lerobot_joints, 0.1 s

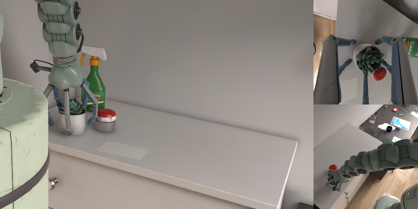R joints 5 23 -23 16 22 7 63, 633 248 46, 36 15 -92, 73 -65 18, 98, tips 0 -57 191, 52 -17 192, 32 44 192, -32 44 192, -52 -17 192. Torso joints 357. Camera -255 -397 431, 88 38 -29, 41 -91 8
{"j1.pos": 4.7, "j2.pos": 22.6, "j3.pos": -22.8, "j4.pos": 15.6, "j5.pos": 21.8, "j6.pos": 7.5, "j7.pos": 62.9, "grip.pos": 54, "thumb_x.pos": 0.0, "thumb_y.pos": -56.6, "thumb_z.pos": 191.3, "index_x.pos": 52.5, "index_y.pos": -17.0, "index_z.pos": 191.6, "middle_x.pos": 32.0, "middle_y.pos": 44.0, "middle_z.pos": 191.6, "ring_x.pos": -32.0, "ring_y.pos": 44.0, "ring_z.pos": 191.6, "little_x.pos": -51.8, "little_y.pos": -16.8, "little_z.pos": 191.6, "t1.pos": 356.9}

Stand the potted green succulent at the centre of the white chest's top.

{"j1.pos": 4.6, "j2.pos": 22.8, "j3.pos": -22.7, "j4.pos": 15.7, "j5.pos": 21.4, "j6.pos": 7.2, "j7.pos": 63.1, "grip.pos": 49, "thumb_x.pos": 0.0, "thumb_y.pos": -51.6, "thumb_z.pos": 191.3, "index_x.pos": 47.5, "index_y.pos": -15.0, "index_z.pos": 191.6, "middle_x.pos": 29.0, "middle_y.pos": 40.0, "middle_z.pos": 191.6, "ring_x.pos": -29.0, "ring_y.pos": 40.0, "ring_z.pos": 191.6, "little_x.pos": -46.8, "little_y.pos": -14.8, "little_z.pos": 191.6, "t1.pos": 356.9}
